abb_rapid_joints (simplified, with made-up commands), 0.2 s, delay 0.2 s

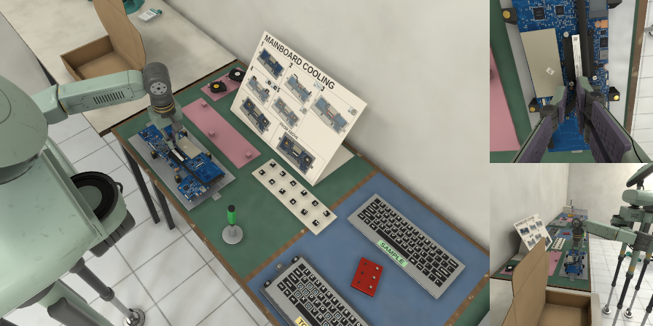R joints -100 97 80 125 79 94 69, 536 231 68, 0 0 -100, -100 9 0, 12. Torso joints 616. Base. Camera 227 -493 974, 38 45 -81, 76 -65 0
MoveAbsJ [-100.0,96.7,80.3,125.0,78.9,94.1,68.9], v10, fine, tool0;
g_MoveTo 12.0;
Set_torso [615.7];
Set_base [0.0,0.0,0.0];

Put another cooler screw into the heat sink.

MoveAbsJ [-95.1,98.6,78.1,126.8,75.9,94.2,64.0], v200, fine, tool0;
